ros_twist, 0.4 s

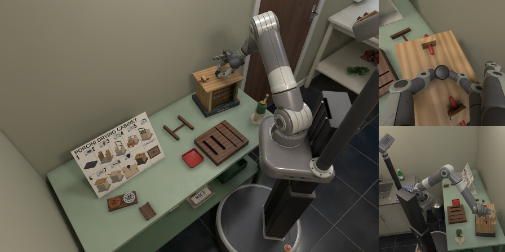R 369 -559 258, 63 2 -78, 14 -99 9, 27, tips 0 -27 175, 30 106 171, 0 24 177, -30 96 176. Base. Camera 372 781 1357, 9 -63 -77, -99 -12 -1

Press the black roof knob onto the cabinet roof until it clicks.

twist: {linear: {x: 0.000, y: 0.000, z: 0.000}, angular: {x: 0.00, y: 0.00, z: 0.00}}
gripper: {position: 0.036}
thumb: {thumb_x: 0.000, thumb_y: -0.036, thumb_z: 0.009}
index: {index_x: 0.000, index_y: -0.003, index_z: -0.001}
middle: {middle_x: 0.000, middle_y: 0.051, middle_z: 0.014}
ring: {ring_x: 0.000, ring_y: 0.000, ring_z: 0.000}
cmd_vel: {linear: {x: 0.000, y: 0.000}, angular: {z: 0.000}}
